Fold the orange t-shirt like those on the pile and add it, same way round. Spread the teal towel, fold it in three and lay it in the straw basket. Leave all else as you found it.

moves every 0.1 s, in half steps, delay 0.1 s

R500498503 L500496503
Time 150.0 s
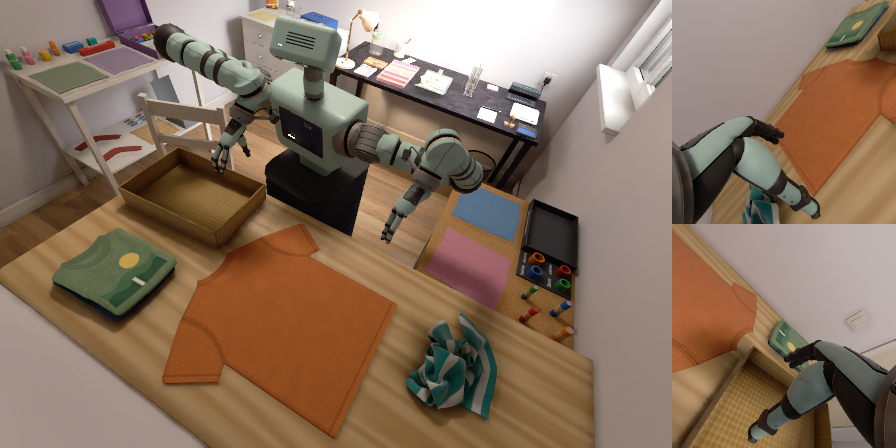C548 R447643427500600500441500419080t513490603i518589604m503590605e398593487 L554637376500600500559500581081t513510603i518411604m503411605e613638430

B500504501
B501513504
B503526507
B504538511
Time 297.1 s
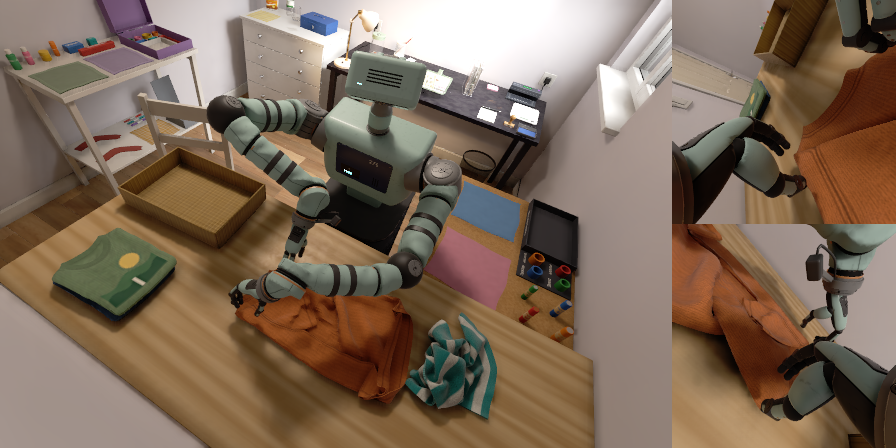C548 R494686378500600500452500412039t513514604i518565606m503565605e447607429 L469685340487596476589501455039t512486604i518435605m504435605e563657359

R484510495 L506514495
R484512495 L506516495
R488514497 L505516496
R494514499 L503516498
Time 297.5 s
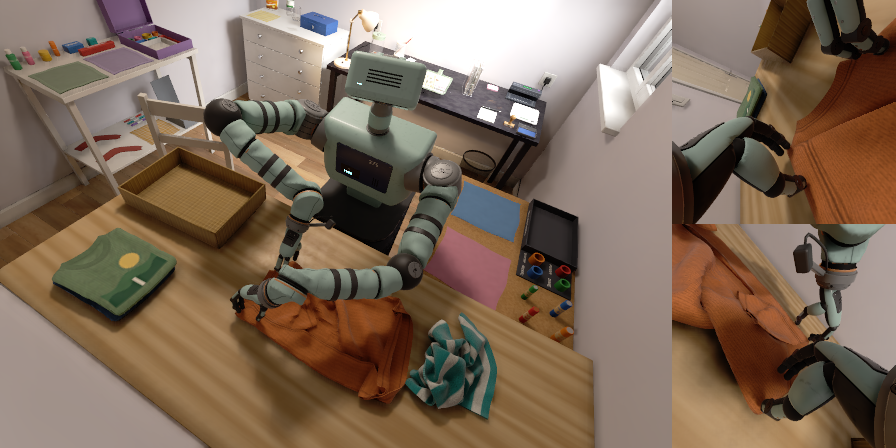C548 R491689376500600500452500412039t513514604i518565606m503565605e444610430 L470689339487596476589501455039t512486604i518435605m504435605e564659359

R500512500 L503516500
R501510502 L502512503
R501508502 L502508503
R501504502 L501504502
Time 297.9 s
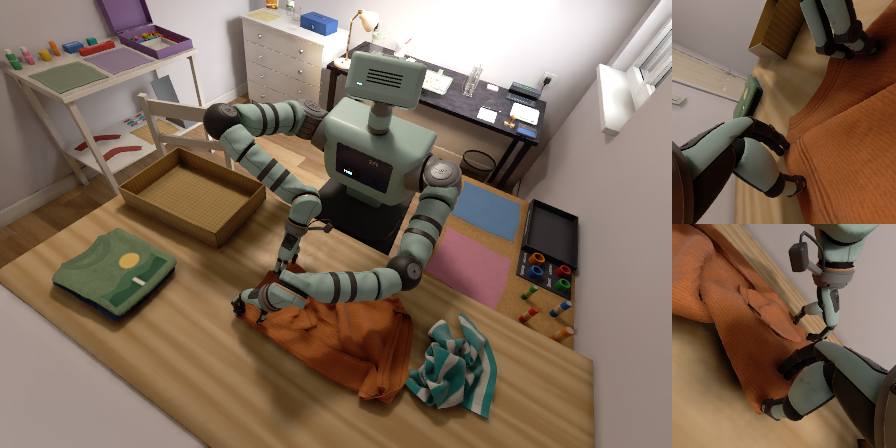C548 R490692376500600500452500412039t513514604i518565606m503565605e444613429 L470693338487596476589501455039t512487604i517435605m504435605e564661360

Lt501500500
hold
Li501499501
hold
Ri500500499 Lt501500501
hold
Rt500501500i500499500m500499500 Lt501499501i501501500m500501500
Rt500505500i500497500m500498500 L501504502t501495500i500503500m500502500
R500498500t500511498i500493499m500496499 L503504500t501489498i500508499m500504499
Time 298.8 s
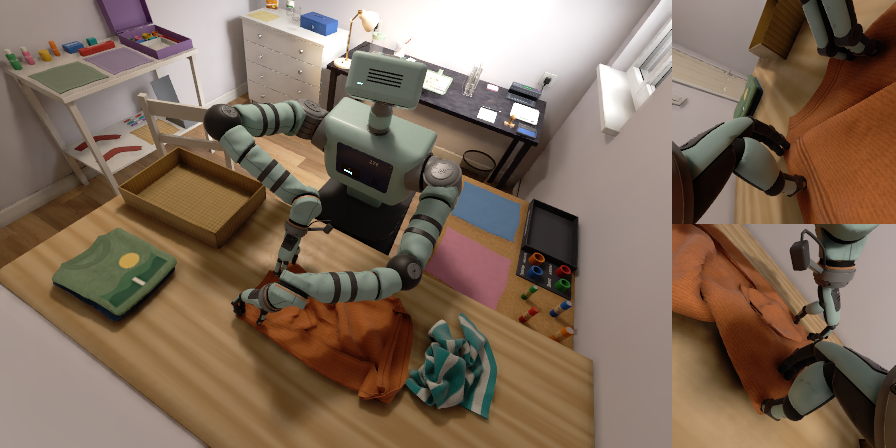C548 R490693376500600500452500412039t513514604i518565605m503565605e443613429 L470693338486596476589502455039t512487605i518435606m504435605e564661360

R499498498t501519496i500488498m500494498 Lt502481496i500513498m500507499
R499498498t501521494i500486497m500492498 L504504499t502478494i500515496m500508498
R499498498i499489498m500493499 Lt502483495i500513497m500507499
Rt501509497i499492498m500494499 L506502501t501491497m500506499
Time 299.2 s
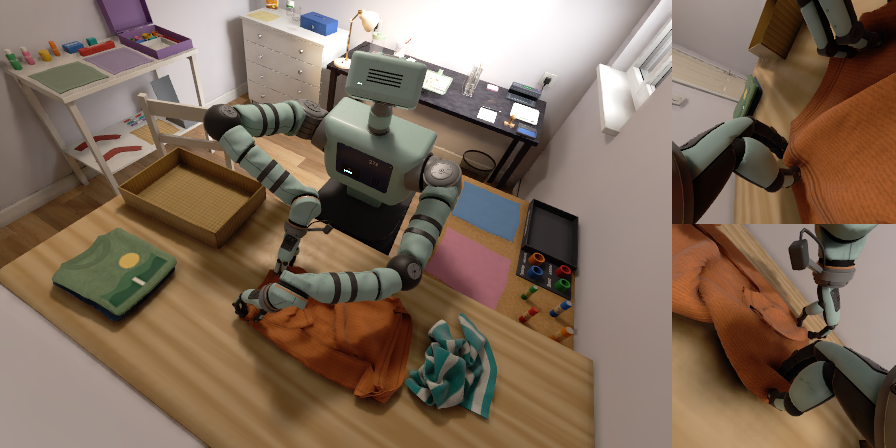C548 R490693376500600500452500412014t514530601i518555603m503559604e443614429 L471693338486596476589501455015t513472602i517446604m504442604e564661360

R500498500t500504500m500495500 L506500501t500497500i500505500
R500498500t500502501i500496500 L506500501
R499496498i500496500m500497500 Lt500496499i500505499m500503500
Rm500497500 L504502499t500496499i500505499
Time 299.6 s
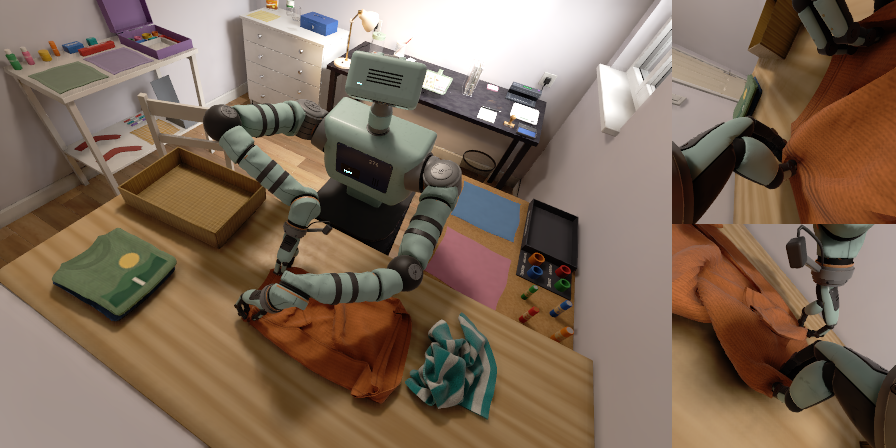C548 R489693375500600500452500412003t514536600i517551603m503553604e443614429 L471693338486596476589501455006t514467601i517450604m504447603e565661359

R500498497i500495499m500497500 L506502498t501495499i500506499m500503500
Rt500502500i500496499
Rt501508498i500492498m500496499 L506502498t501489496i500510497m500505499
R500498500t501509497m500495499 Lt501488495i500511496
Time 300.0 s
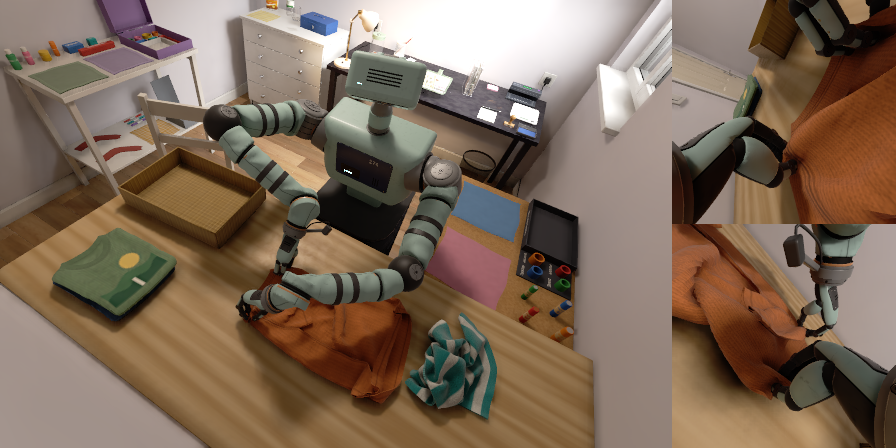C548 R489693374500600500452500412003t514535602i517549604m503551604e443614429 L472693338486596476589502455004t514466602i517450604m504449604e565661359

R499498498t501512495i500490496m500494498 L506502498t501487495m500505499
R499498498t501513495i500489496 Li499511496
R500498497m501494498 L506504501t501487495m500504499
Rt501513494i499488496 L506504501i499512495m500505498
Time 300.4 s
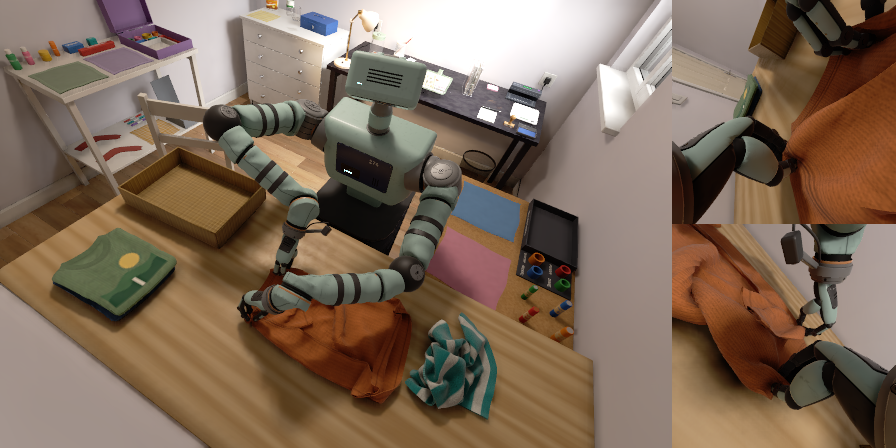C548 R489693374500600500452500412001t514535602i518549604m503549604e443614429 L472693337486596476589502455001t514465602i518451604m503451604e566661359

R500498500t501514494 L506502498t501486494
R499498498m500494497 Li500513495
Ri500487495 L504504499
hold
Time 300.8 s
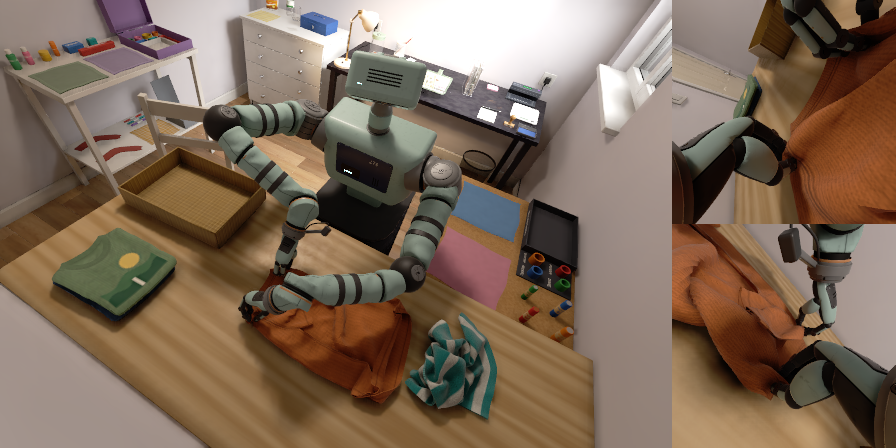C548 R489692373500600500452500412001t514535602i517549605m504548604e443614429 L473693337486596476589502455001t514465602i518451604m503452604e566661359

Rm500494498 Lm501505498
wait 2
Rt501516493
R503500500
R504500499
hold
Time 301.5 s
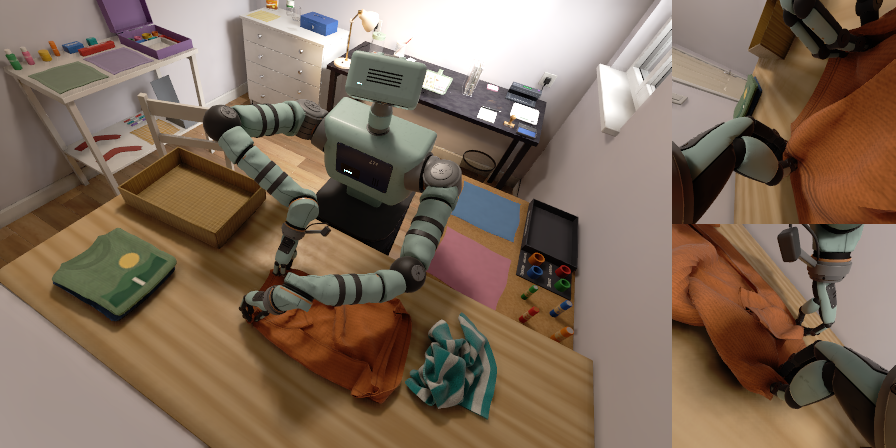C548 R489693373500600500452500412001t514535603i518548605m503548605e443614429 L473693337486596476589502455000t514465602i518452604m504452604e566661359

Rm500493497
hold
hold
R504488499i498487495 L504492499
R507474499m501494497 L507478499
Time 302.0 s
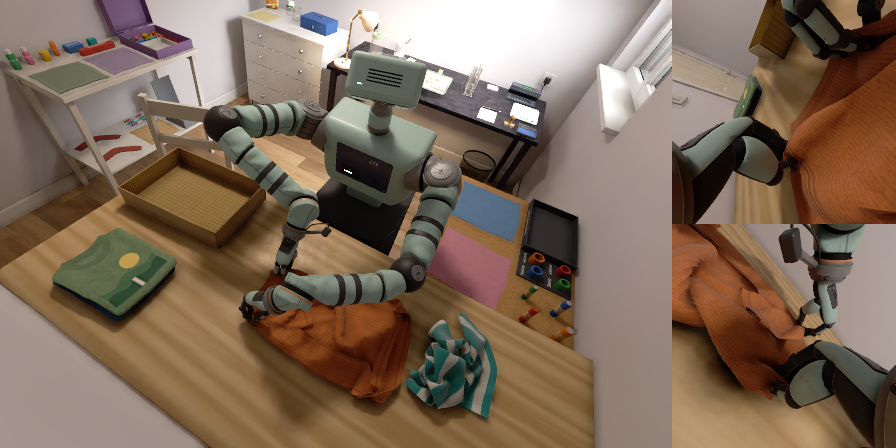C548 R489692373500600500452500412000t514535603i518549605m503547605e444614429 L473692337486596476589501455000t514465602i519452604m504452604e567661358

R512460499 L512460499
R516450498m501494497 L516448501
R520446500 L517446502t501485494
R522448498 L520446500
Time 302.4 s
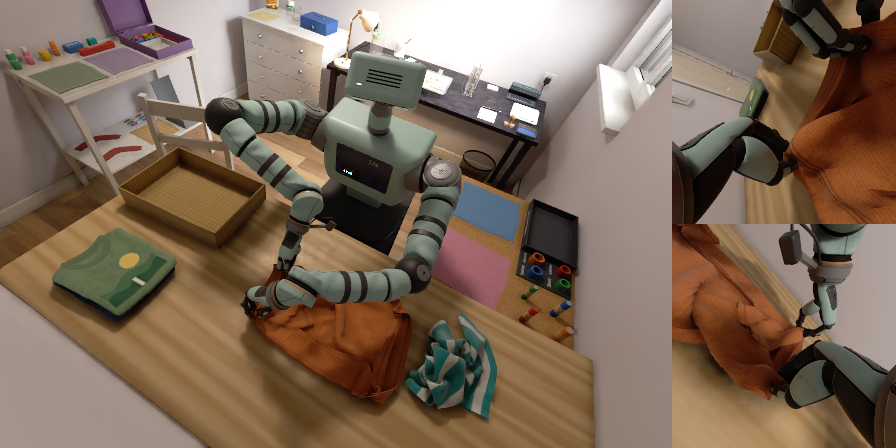C548 R492684372500600500452500412000t514535603i516548605m503547605e445609429 L476684336486596476589501455000t514465602i519452604m504453604e568658357

R524450494 L520448497
R526452495 L522450496i498513495m500505498
R529452495 L525452496
R529452495 L528454494t501485493
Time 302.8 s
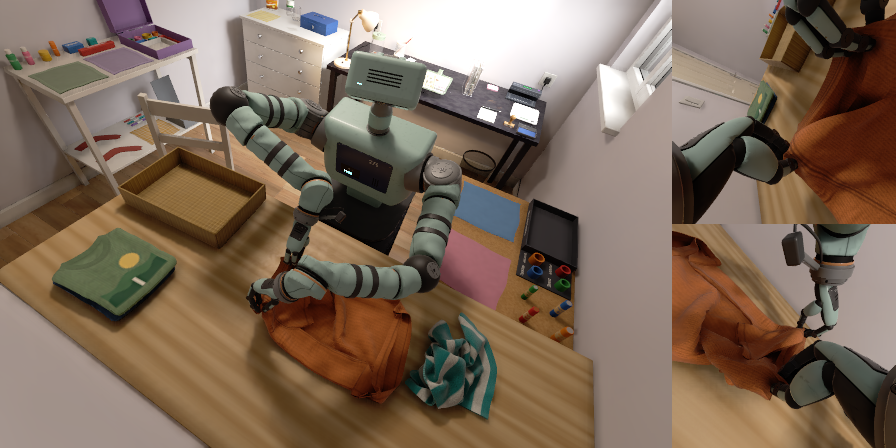C548 R498672371500600500452500412000t514535603i516549605m503547605e450600430 L481672335486596476589501455000t514465603i518452605m504453604e572651354

R528458496 L526458495i499514495m500505498
R528464496 L523464497
R520474497 L519474495t502484493
R514482499 L513482497m500506498
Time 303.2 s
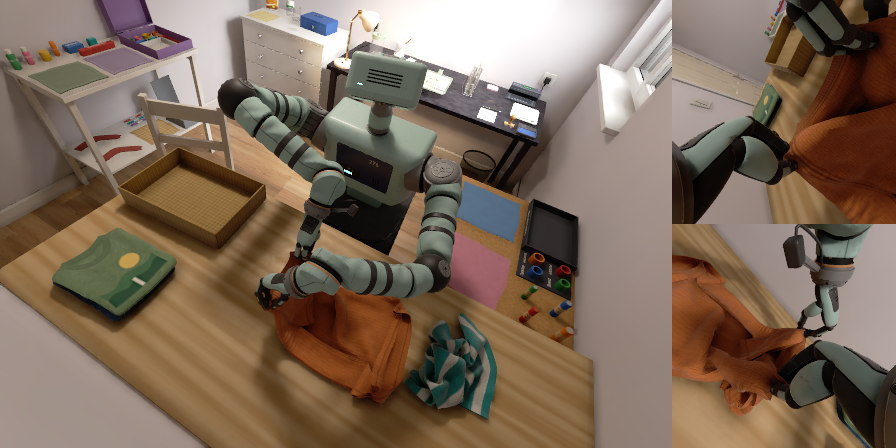C548 R503664369500600500452500412000t514535603i516549605m503547605e455596429 L486665334486596476589501455000t513466603i517453605m504453604e576648352

R507488499 L507488499t502483493i499514494
hold
Lt502482492
hold
hold
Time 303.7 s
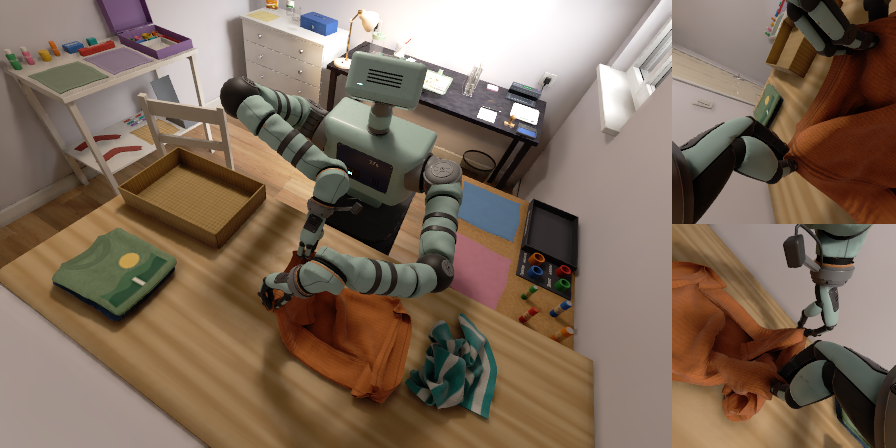C548 R504663369500600500452500412000t514535603i516549605m503547605e456595429 L487664333487596476589501455000t513466603i516453605m503454605e577647352

hold
R501498504
hold
hold
R500496503
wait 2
L502498503
hold
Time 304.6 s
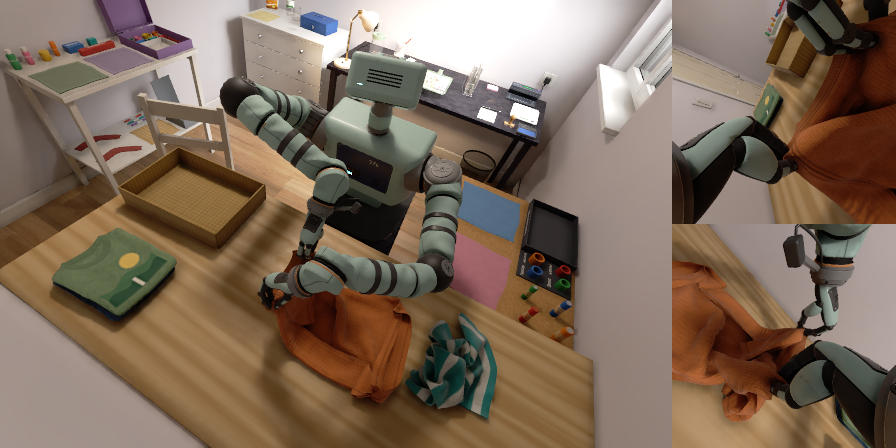C548 R504663369500600500452500412000t514535603i516549605m503547605e456595429 L487664333487596476589501455000t513466603i516453605m503454605e577647352

hold
hold
R510488503 L507488502
R519476505 L515476503
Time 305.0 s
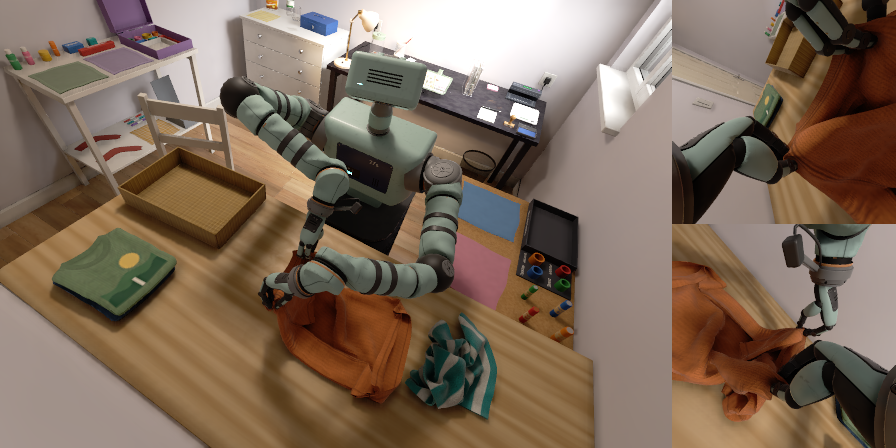C548 R504663369500600500452500412000t514535603i516549605m503547605e456595429 L487664333487596476589501455000t513466603i516453605m503454605e577647352

R531464507 L526464505
R539454505 L536454505
R542452505 L536452505
R541452506 L535452506
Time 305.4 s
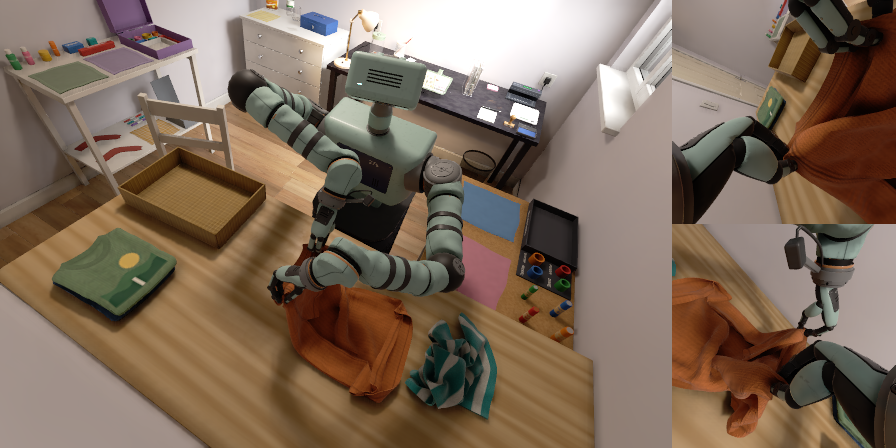C548 R511655370500600500452500412000t514535603i516549605m503547605e461591430 L493655334486596476589501455000t513466603i516453605m503454605e581644351

R539450508 L535450506
R537450509 L536450507
R536450510 L535450509
R537450512 L535450509
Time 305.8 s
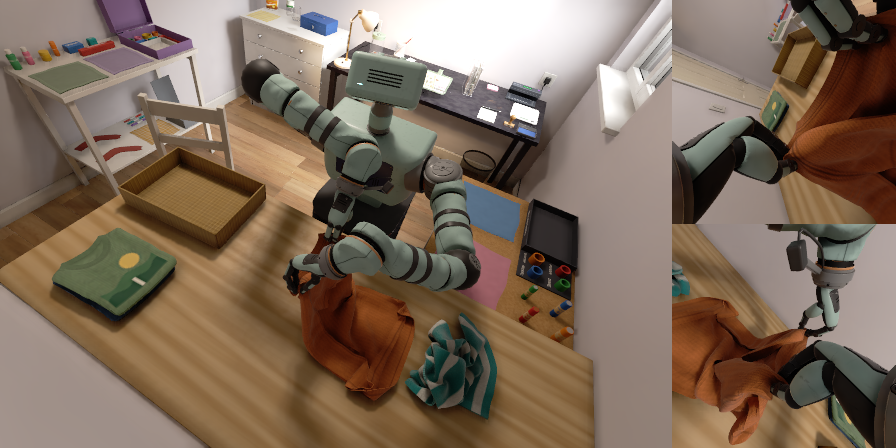C548 R520645371500600500452500412000t514535603i516549605m503547605e469585431 L501645334486596476589501455000t513466603i516453605m503454605e587638350

R536448510 L534450511
R536450510 L534450511
R531454511 L531452511
R526460510 L526460510
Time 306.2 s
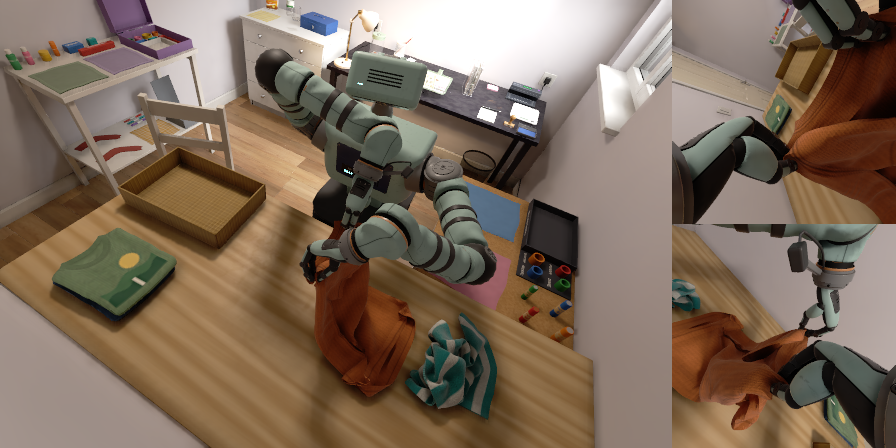C548 R529633373500600500452500412000t514535603i516549605m503547605e478578434 L510633336486596476589501455000t513466603i516453605m503454605e594630350

R517468509 L519468508
R511478507 L513478507
R505486504 L506488505
hold
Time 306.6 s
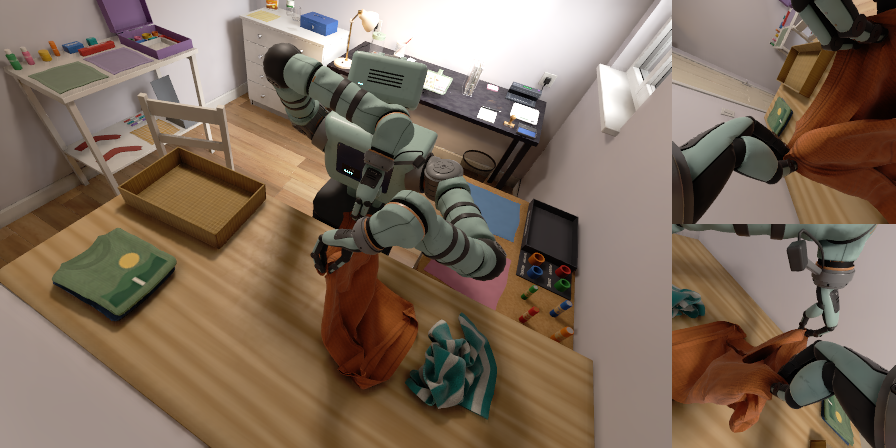C548 R532628374500600500452500412000t514535603i516549605m503547605e480577435 L514629337486596476589501455000t513466603i516453605m503454605e596628350

hold
L498496504
hold
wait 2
R496496505 L498496504
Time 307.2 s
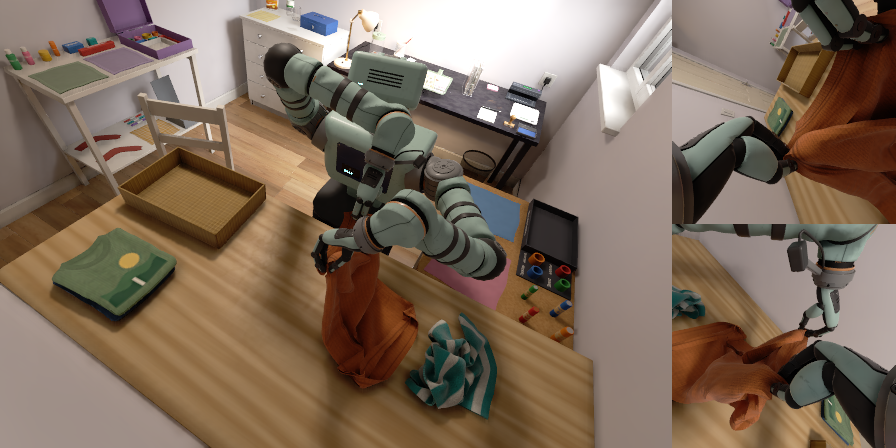C548 R532628374500600500452500412000t514535603i516549605m503547605e481576435 L514629337487596476589501455000t513466603i516453605m503454605e596627350

hold
hold
hold
hold
R495504514 L495504514
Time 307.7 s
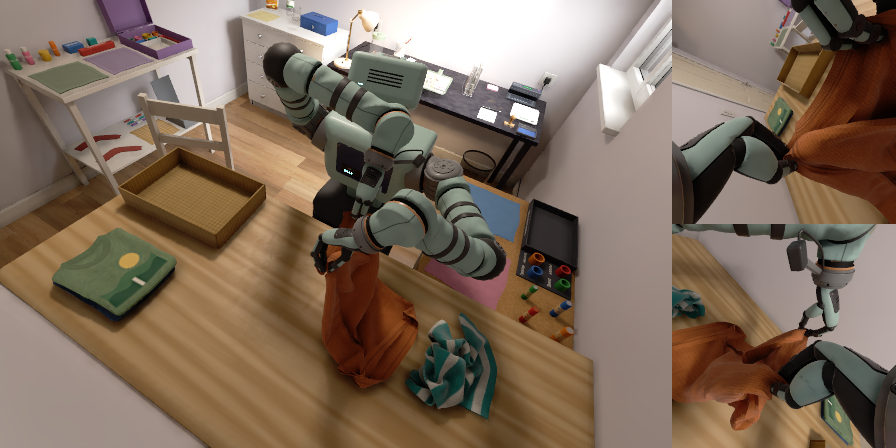C548 R532628374500600500452500412000t514535603i516549605m503547605e480576435 L513629337487596476589501455000t513466603i516453605m503454605e596627350

R490512526 L490512526
R481520538 L483520536
R476528547 L477528546
R474532548 L476532547
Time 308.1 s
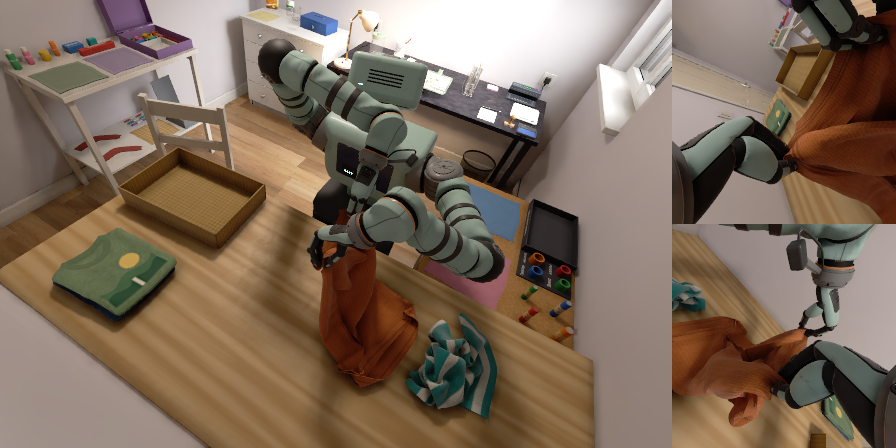C548 R528633381500600500452500412000t514535603i516549605m503547605e475575439 L510634344487596476589501455000t513466603i516453605m503454605e596630350

R474532545 L476532544
R474534541 L475534540
R474536538e470510503 L474536538
R471536535e470514501 L473538534
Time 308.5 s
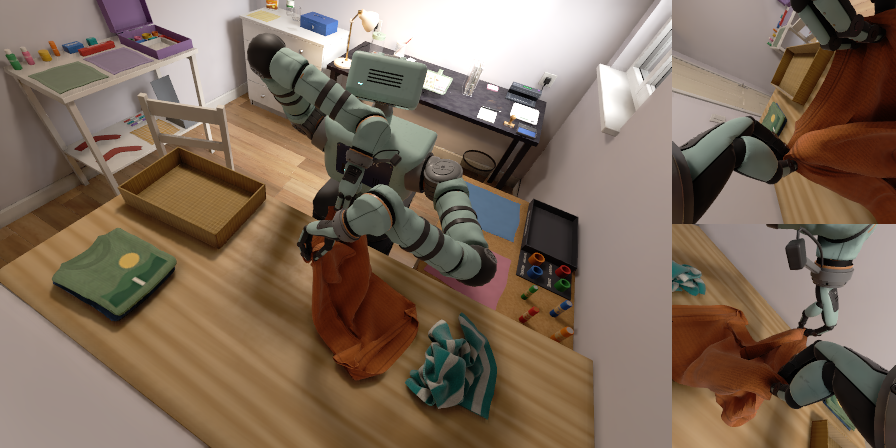C548 R523642390500600500452500412000t514535603i516549605m503547605e469576441 L504642353487596476589501455000t513466603i516453605m503454605e593634349

R470538533 L472540532
R472540532 L471540531
R472542529 L471542531
R471546528 L472546529
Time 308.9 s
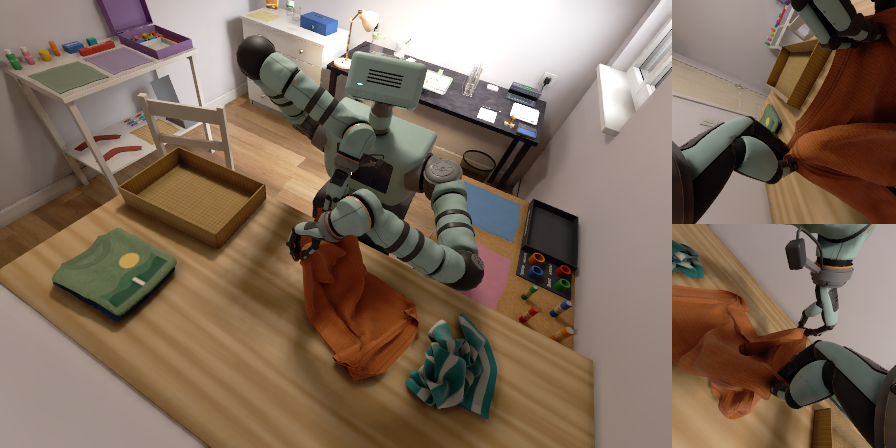C548 R516651396500600500452500412000t514535603i516549605m503547605e463578442 L498652359487596476589501455000t513466603i516453605m503454605e588640350

R471546528 L472544526
R472544526 L471544525
R473542524 L470542523
R468540517 L468540517
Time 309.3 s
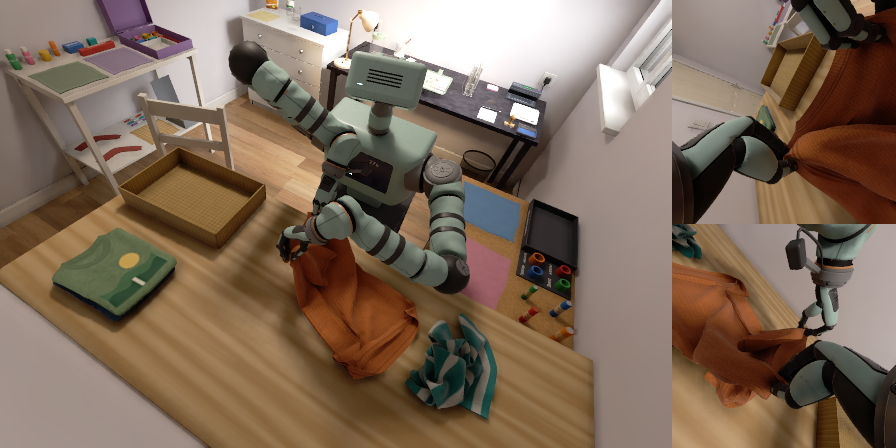C548 R510662402500600500452500412000t514535603i516548605m503547605e459581441 L491663365487596476589501455000t513466603i516453605m503454605e583646351

R463538508 L463538508
R456536496 L456536496
R452534487 L453534488
R451532485e450550501 L452532484
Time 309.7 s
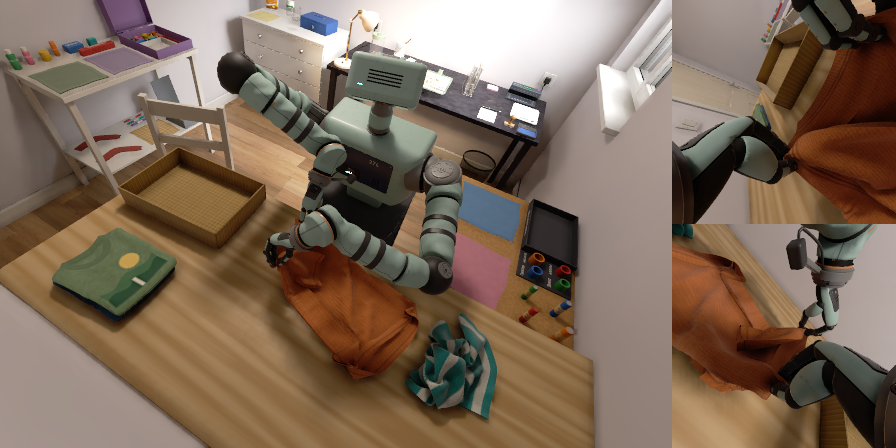C548 R502670401500600500452500412000t514535603i516548605m503547605e453586440 L483670364487596476589501455000t513466603i516453605m503454605e577651352

R452532487 L453532486
R453532486 L455532487
R455532484 L456530486
R455530484 L455528484
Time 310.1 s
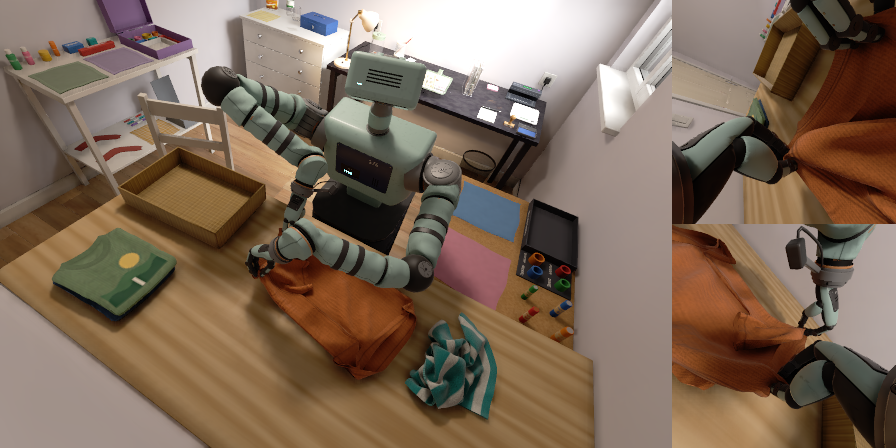C548 R490678398500600500452500412000t514535603i516548605m503547605e442596442 L472679361487596476589501455000t513466603i516453605m503454605e569655356

R455528484 L455528484
R455528484 L455528484
R453528486 L455526484
R457522488 L456522486
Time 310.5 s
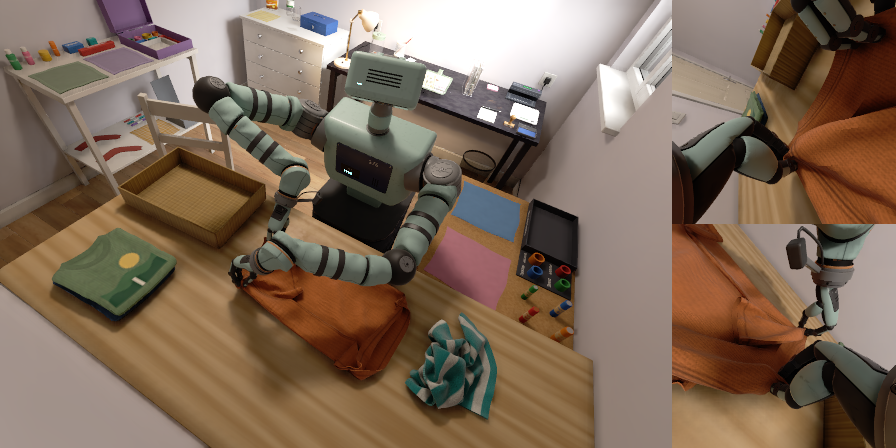C548 R480685394500600500452500412000t514535603i516548605m503547605e434605446 L462686357487596476589501455000t513466603i516453605m503454605e559657361

R464518490 L463516488
R473512491 L474510492
R482506494 L484506495
R493502498 L494502499
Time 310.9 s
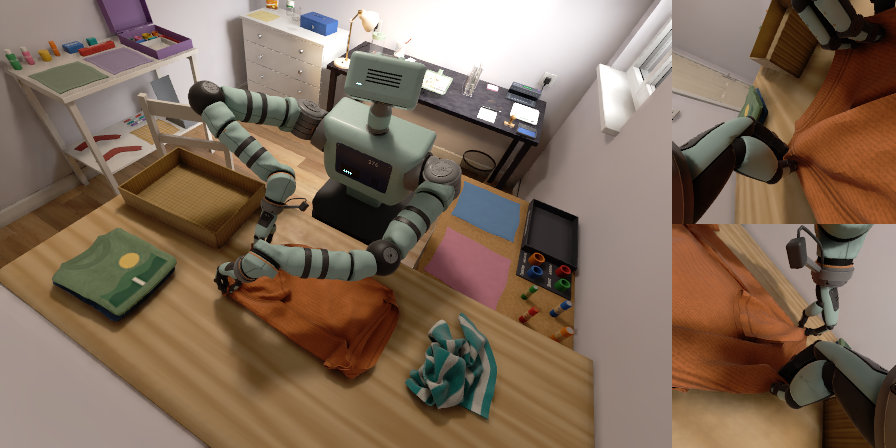C548 R471690391501600500452500412000t514535603i516548605m503547605e429611450 L453690354487596476589501455000t513466603i516453605m503454605e549656367

hold
hold
L503496500
hold
hold
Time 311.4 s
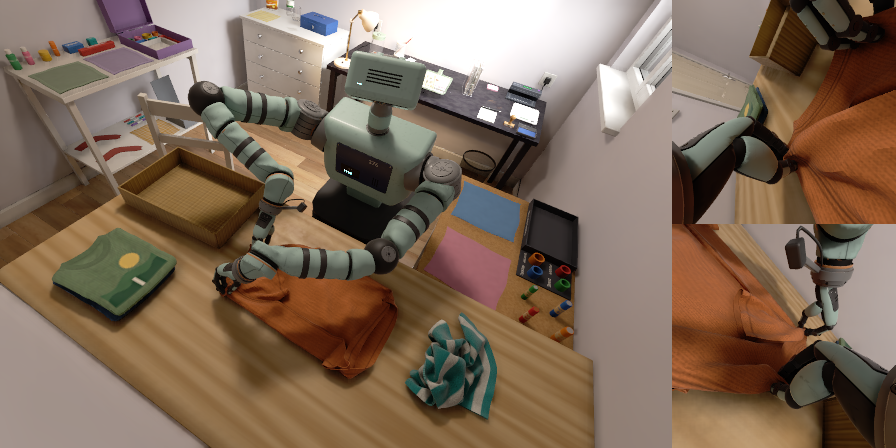C548 R471690391500600500452500412000t514535603i516548605m503547605e428611451 L453690354487596476589501455000t513466603i516453605m503454605e549656367

hold
R506496501 L506496501
R507496499 L507496499
R506496498
hold
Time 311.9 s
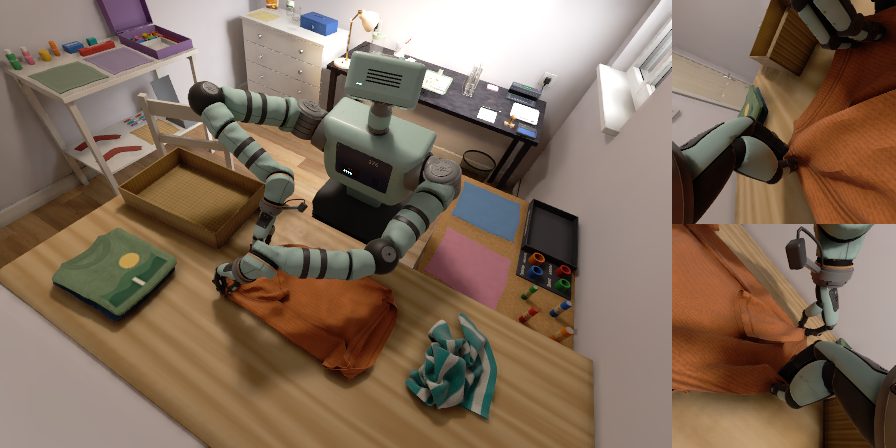C548 R471690391500600500452500412000t514535603i516548605m503547605e429611450 L453690354487596476589501455000t513466603i516453605m503454605e549656367

hold
hold
R502498503t501513495i501489496m500495498
Rt501511496i501490496m500496498
R502500503t500508497i500492497m500497499
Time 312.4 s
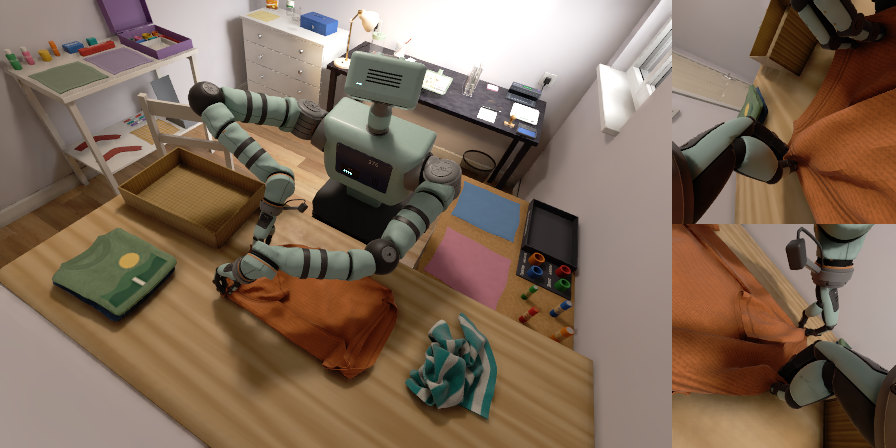C548 R472690391500600500452500412001t514535603i517548605m503547605e429611450 L453690354487596476589501455000t513466603i516453605m503454605e549656367

R502500503t499502499i499496498m501499499
R502500503t499491501i500505500m500506500
R502500503t499492501i500504500m500504500
R502498506t499489501i501508500m500508500
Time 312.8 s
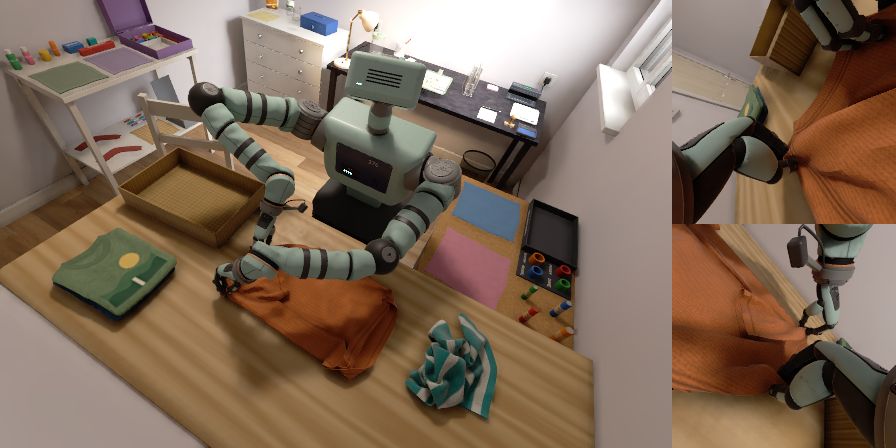C548 R472690391500600500452500412006t513531603i517550605m503550605e429612450 L453690354487596476589501455000t513466603i516453605m503454605e549656367

Rt499495501i500505501m500504501
R502498503t500493500i500506500m500506500
Rt500493500i500506500m500506500
Ri500505500
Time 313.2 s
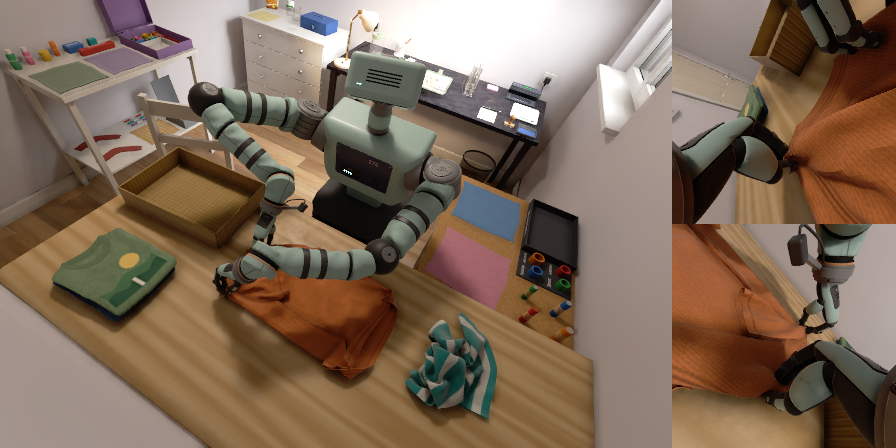C548 R471691392500600500452500412022t513522604i518557605m503557605e428612450 L453690354487596476589501455000t513466603i516453605m503454605e549656367

hold
hold
hold
hold
R505482504t500499500i500501500m500501500
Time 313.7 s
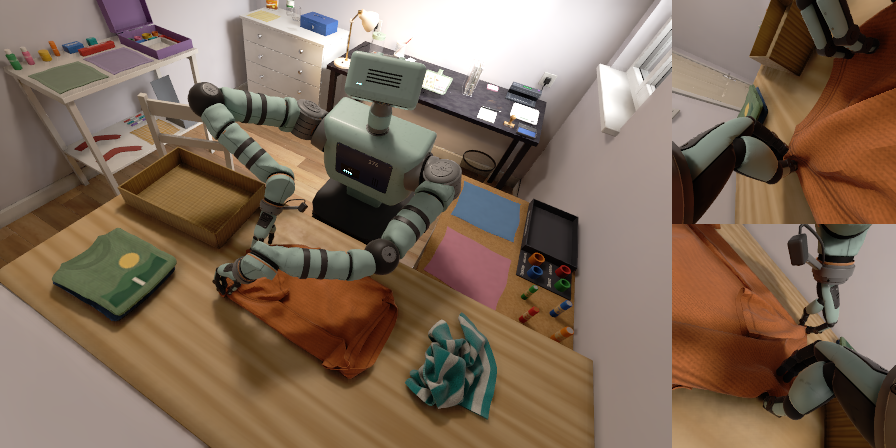C548 R471691392500600500452500412031t512517604i518561605m503561605e428612450 L453690354487596476589501455000t513466603i516453605m503454605e549656367

R508466507t500498500i500502500m500503500
R514458512500498500500i500502500
R522454516500494500500
R531454517500492500500
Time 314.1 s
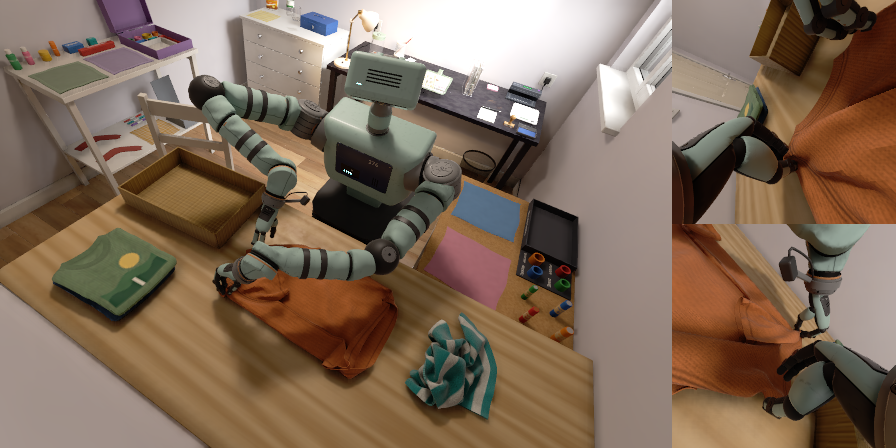C548 R473684393500600500453500412034t512516604i518563605m503563605e429608453 L453690354487596476589501455000t513466603i516453605m503454605e549656367

R541460516501490502500
R551466516501488502500
R557470514500486500500
R553480512500488500500
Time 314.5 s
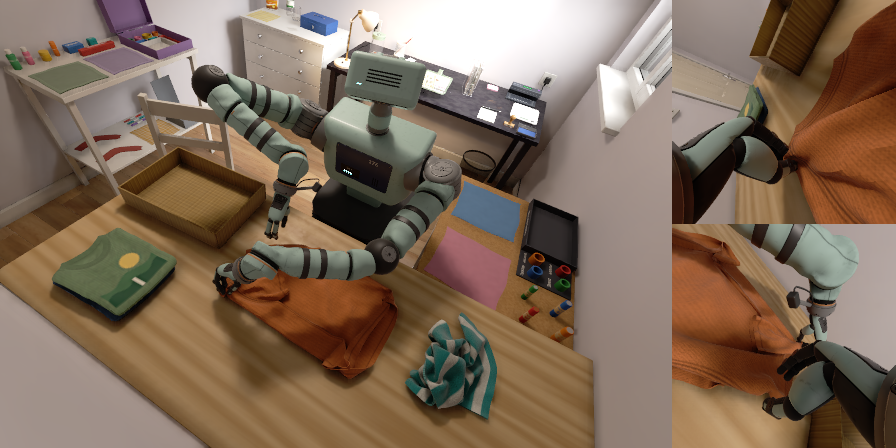C548 R483676397500600500461500408035t512516604i518563605m503564605e432601453 L453690354487596476589501455000t513466603i516453605m503454605e549656367

R549488510500492500500e534466476
R546490510502494499500e584404488
R539492508502494499500e629366503
R531492507500496500500e634386510
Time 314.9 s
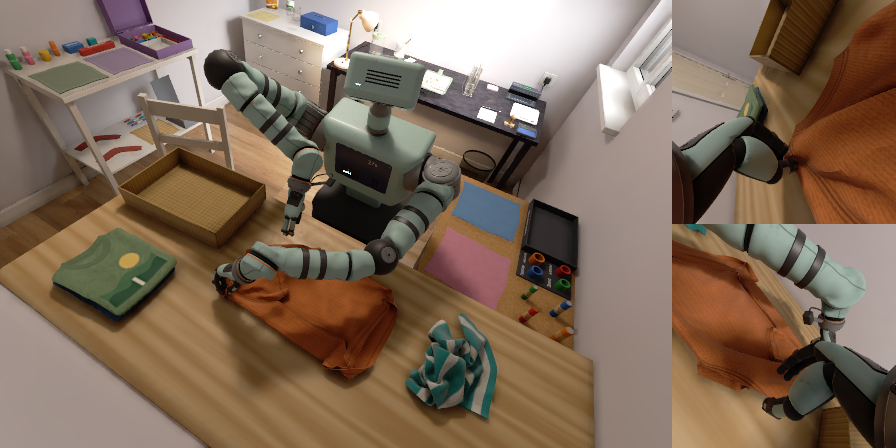C548 R493674399500600500467501405035t512516604i518563605m503564605e452581449 L453690353487596476589501455000t513466603i516453605m503454605e549656367

R518492506e582442507
Re524484502
hold
hold
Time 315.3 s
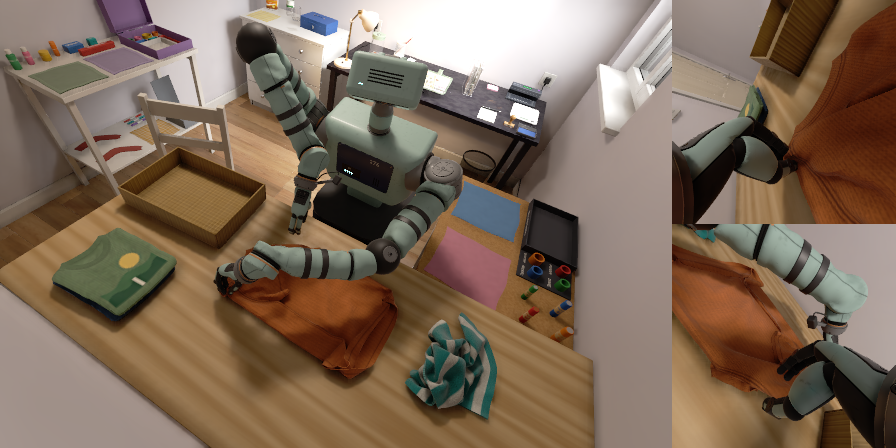C548 R495673400500600500468500405035t512516604i518563605m503564605e463573450 L453690354487596476589501455000t513466603i516453605m503454605e549656367

hold
hold
hold
Lt502484494i501513495
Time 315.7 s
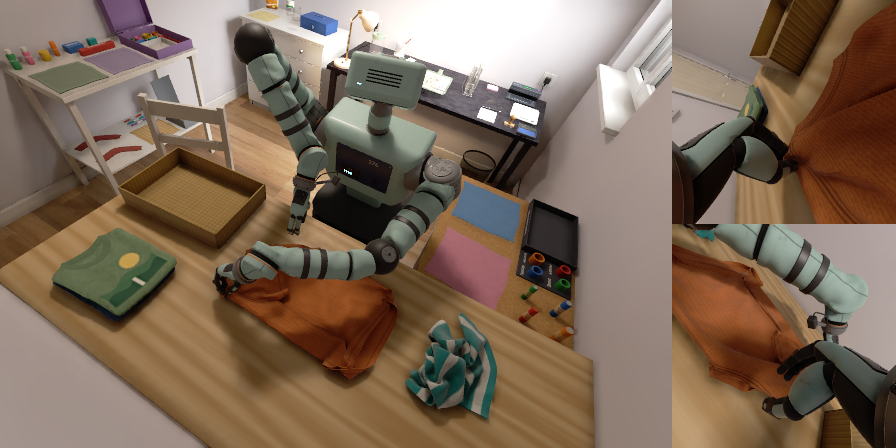C548 R495673400500600500468500405035t512516604i518563605m503564605e462573450 L453690354487596476589501455000t513466603i516453605m503454605e549656367

L500500503t501493497i501507497m500501499
L498500504t500503500i502499499m500496500
L498500504t500506501i501497500m500496501
L498500504t500512501i501491500m500491500
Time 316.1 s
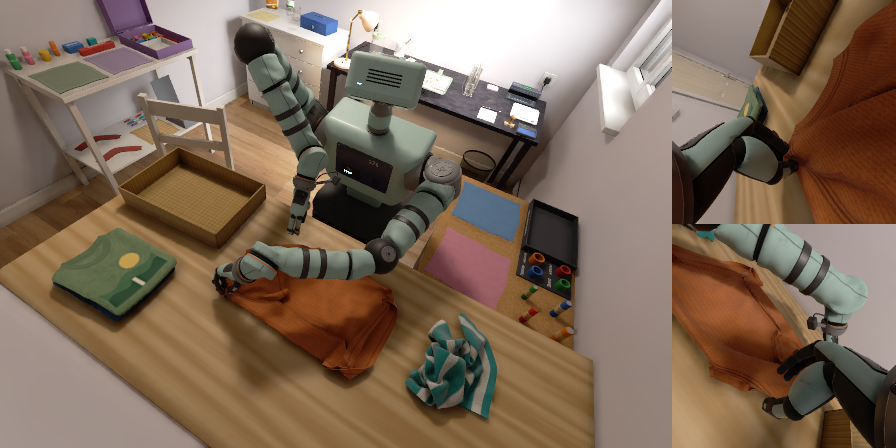C548 R495673400500600500468500405035t512516604i518563605m503564605e462573450 L453691354487596476589501455003t513467603i517452605m503452605e549656367

L498500504t500508501i501494500m500496500
L496500505t500509500i500492500m500493500
L498500504t500502500i500498500m500498500
L498500504t500506500i500494500m500493500
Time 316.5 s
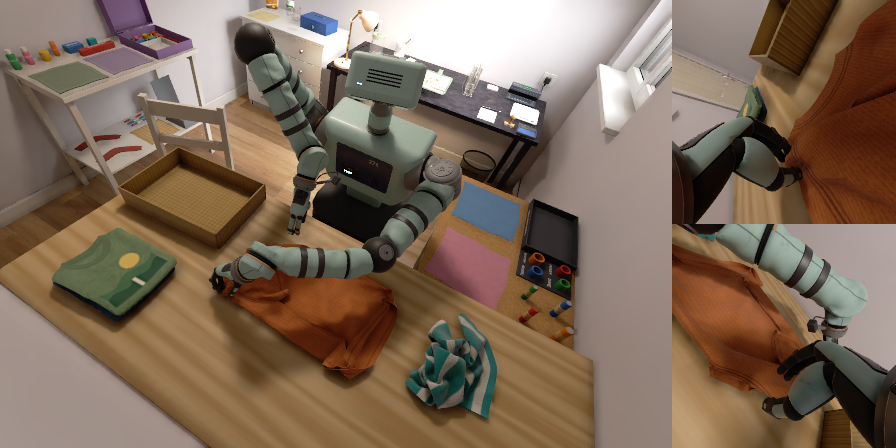C548 R495673400500600500468500405035t512516604i518563605m503564605e462573450 L452692354487596476589501455022t513478604i518443605m503444605e548656369

L499500506t500502500i500498500m500497500
Lt500506500i500494500m500493500
L501498502
L501498502i500495500
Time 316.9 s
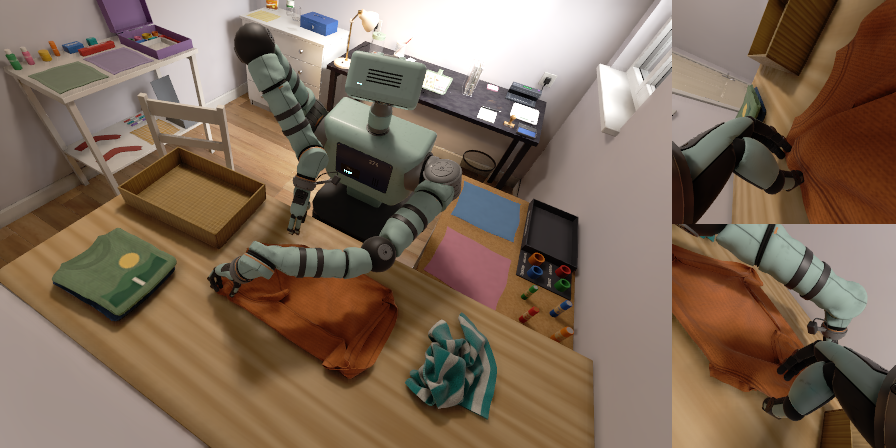C548 R495673400500600500468500405035t512516604i518563605m503564605e462573450 L451692355487596476589501455029t513481604i518440605m503439605e547656369

hold
Li500497500
Li500498501
hold
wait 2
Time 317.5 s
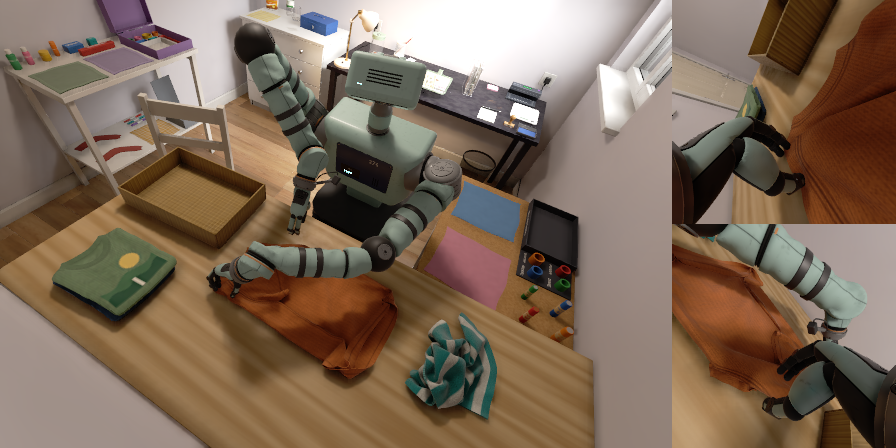C548 R495673400500600500468500405035t512516604i518563605m503564605e462573450 L451692355487596476589501455035t513484604i518436606m503436605e547656369

L507472502
L511448501500498500500
L523440497503488500500i500501499
L535440496506480501500
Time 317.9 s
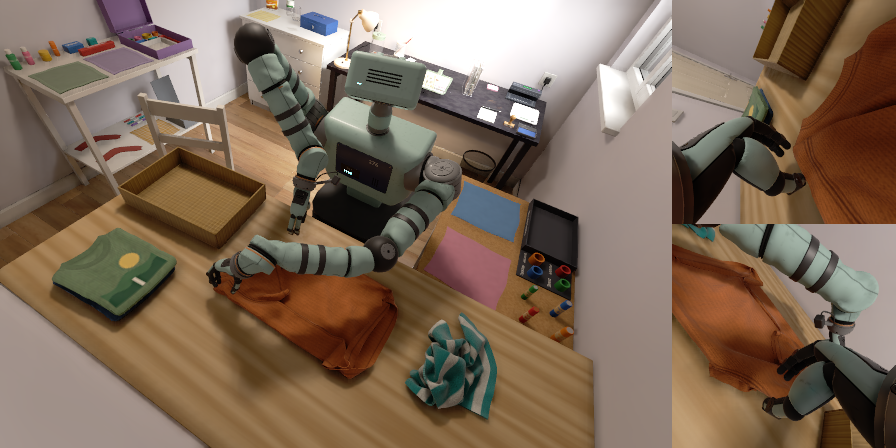C548 R495673400500600500468500405035t512516604i518563605m503564605e462573450 L452685355487596476590501457036t513484604i518435606m503436605e548654368

L549444492507474502500
L560452486510468503500
L571460480510468503500
L577464478510468503500
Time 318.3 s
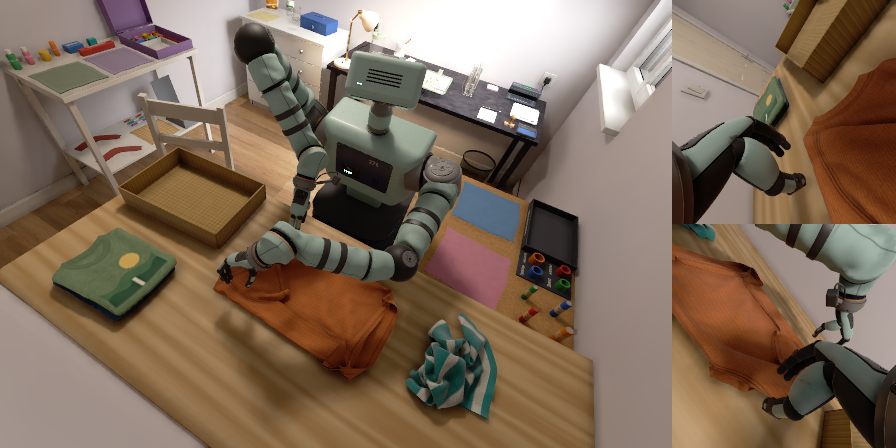C548 R495673400500600500468500405035t512516604i518563605m503564605e462573450 L464674352490597479597505477035t513484604i518436605m503436605e559651360

L581468477510468503500
L584472478511468501500
L584478478511468501500
L582482479510468503500
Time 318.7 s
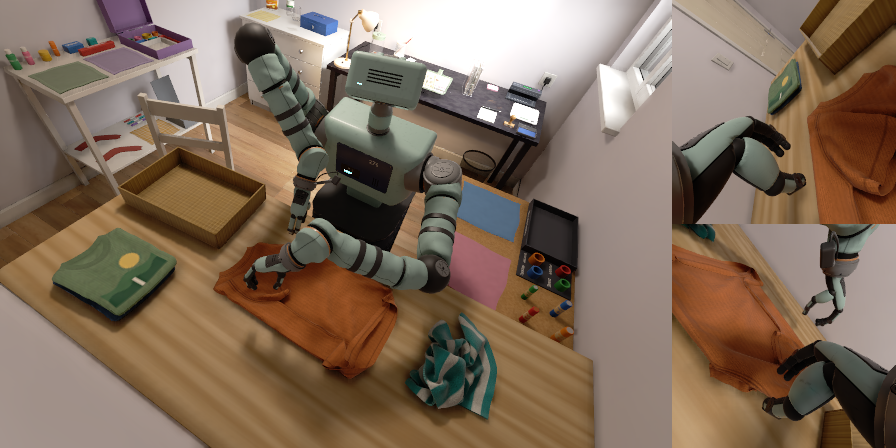C548 R495673400500600500468500405035t512516604i518563605m503564605e462573450 L482668347492598484600508502035t513484604i518436605m503436605e576649353

L578486483508466501500
L573490486508466501500
L570492489507468499500
L568492490506468498500
